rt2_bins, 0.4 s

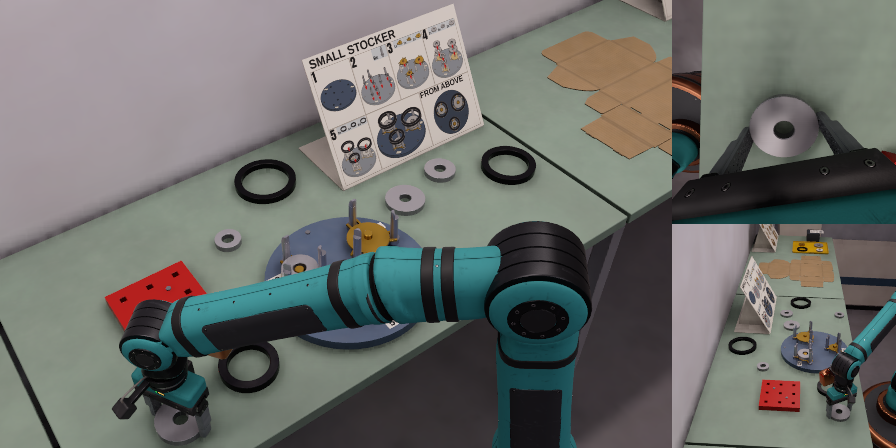R 286 542 815, 0 0 -100, 63 77 0, 87. Camera -428 429 1899, 70 -16 -69, -24 -97 -2

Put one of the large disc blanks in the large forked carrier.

0 129 127 159 128 128 128 76
